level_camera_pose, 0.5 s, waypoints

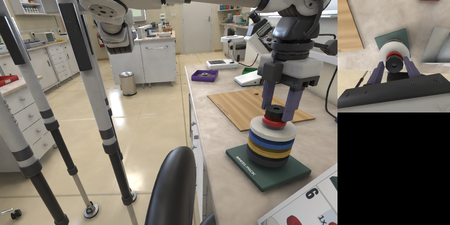R 238 210 371, 0 100 0, 25 0 -97, 54. Base. Camera 1140, -4 47 88, 100 8 0
R560553343500600500525500403054 B500500500

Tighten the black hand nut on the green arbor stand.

R559552343500600500581500442054
